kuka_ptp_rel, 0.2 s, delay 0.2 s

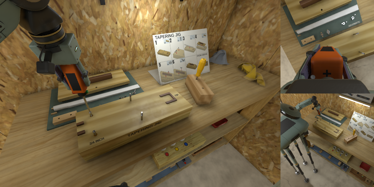R joints -66 109 48 111 63 107 143, 612 12 246, 24 -9 -97, -36 -93 -1, 42. Torso joints 618. Base. Camera 233 -35 476, 68 -32 -66, -42 -91 0

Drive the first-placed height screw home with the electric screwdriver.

PTP_REL {A1 -0.19, A2 -0.58, A3 0.40, A4 0.81, A5 0.39, A6 -0.38, A7 -0.15}
GRIP(31.9)
